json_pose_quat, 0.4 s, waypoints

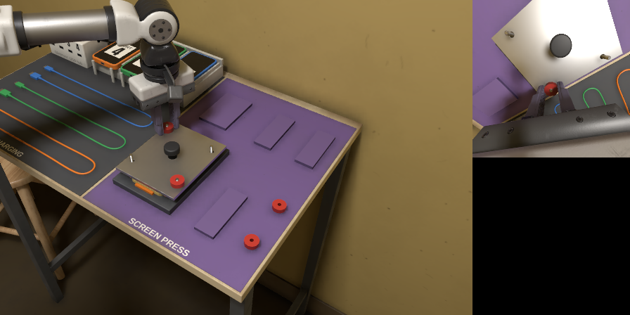R 756 77 901, 1 1 -100, -91 41 0, 25. Base. Camera 217 -361 1471, 64 33 -69, 48 -87 3
{"arm": {"position": [0.756, 0.077, 0.901], "rotation": [0.004, -0.541, 0.841, 0.001], "gripper": 0.025}, "base": [0.000, 0.000, 0.000]}

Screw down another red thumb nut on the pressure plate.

{"arm": {"position": [0.756, 0.076, 0.901], "rotation": [0.001, -0.075, 0.997, 0.005], "gripper": 0.015}}
